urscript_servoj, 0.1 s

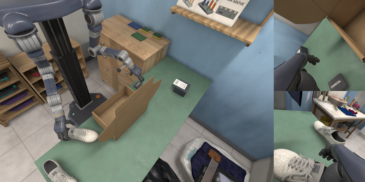R joints 10 -14 10 103 -6 -50 40, 405 -326 854, 22 19 -96, 64 -77 -1, 85, tips 15 -2 124, 21 97 125, 4 98 125, -13 98 122, -27 95 107. L joints 5 -6 4 109 -13 -65 -4, 419 306 901, -4 27 -96, -99 -14 0, 96, tips 15 12 123, 23 -106 124, 6 -106 125, -10 -40 66, -21 -39 60. Torso joints 698. Base. Camera 893 -340 1769, -35 50 -79, 75 66 8
servoj([0.1674, -0.2449, 0.1664, 1.8000, -0.1048, -0.8743, 0.6997]) # right
rq_move(30) # right
set_thumb([0.015, -0.002, 0.124]) # right
set_index([0.021, 0.097, 0.125]) # right
set_middle([0.004, 0.098, 0.125]) # right
set_ring([-0.013, 0.098, 0.122]) # right
set_little([-0.027, 0.095, 0.107]) # right
servoj([0.0858, -0.1123, 0.0712, 1.8952, -0.2280, -1.1303, -0.0771]) # left
rq_move(0) # left
set_thumb([0.015, 0.012, 0.123]) # left
set_index([0.023, -0.106, 0.124]) # left
set_middle([0.006, -0.106, 0.125]) # left
set_ring([-0.010, -0.040, 0.066]) # left
set_little([-0.021, -0.039, 0.060]) # left
set_torso([0.698])
set_base([0.000, 0.000, 0.0000])

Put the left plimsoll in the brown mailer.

servoj([0.1625, -0.2268, 0.1362, 1.6900, -0.1525, -0.7863, 0.7572]) # right
rq_move(59) # right
set_thumb([0.015, 0.005, 0.124]) # right
set_index([0.021, 0.092, 0.125]) # right
set_middle([0.004, 0.093, 0.125]) # right
set_ring([-0.013, 0.093, 0.122]) # right
set_little([-0.027, 0.090, 0.109]) # right
set_middle([0.005, -0.106, 0.125]) # left
set_ring([-0.010, -0.041, 0.066]) # left
set_little([-0.021, -0.039, 0.059]) # left
set_base([0.000, 0.000, 0.0001])
